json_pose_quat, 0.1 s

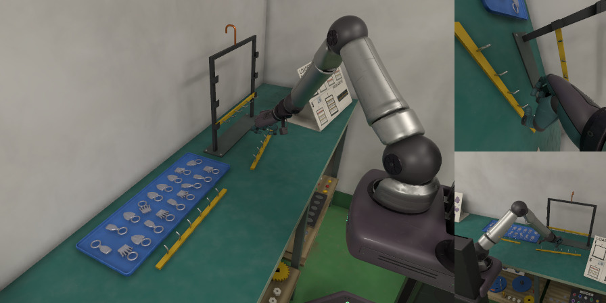R 558 -389 838, 10 -48 -87, 97 24 -2, 14, tips 17 27 107, 17 68 108, 7 43 74, -10 40 67, -21 39 60. Base. Camera 148 719 1496, 40 -74 -54, -89 -46 -1
{"arm": {"position": [0.558, -0.389, 0.838], "rotation": [0.192, 0.596, 0.763, -0.163], "gripper": 0.014, "thumb": [0.017, 0.027, 0.107], "index": [0.017, 0.068, 0.108], "middle": [0.007, 0.043, 0.074], "ring": [-0.010, 0.040, 0.067], "little": [-0.021, 0.039, 0.060]}, "base": [0.000, 0.000, 0.000]}

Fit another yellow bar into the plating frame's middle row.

{"arm": {"position": [0.557, -0.380, 0.830], "rotation": [0.163, 0.639, 0.738, -0.142], "thumb": [0.018, 0.026, 0.107], "index": [0.018, 0.068, 0.108]}}
